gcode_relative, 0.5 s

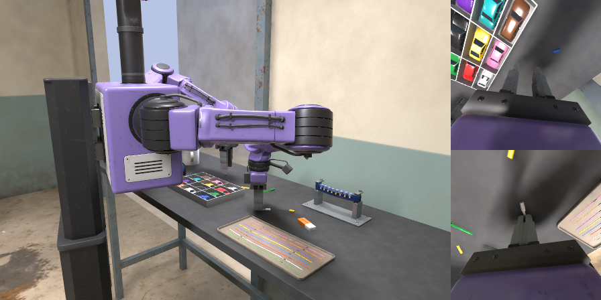R 401 -69 15, 0 0 -100, -53 -85 0, 3. L 420 220 71, 0 0 -100, 76 65 0, 30. Base. Camera -86 -891 434, 40 88 -24, 91 -41 0

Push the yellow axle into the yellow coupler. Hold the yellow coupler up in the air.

T1 G91 G1 X-0.2 Y0.5 Z1.3 A0.0 B0.0 C0.0 S29.9
T2 G91 G1 X0.8 Y-1.7 Z-0.2 A-0.1 B0.1 C-0.3 S30.1
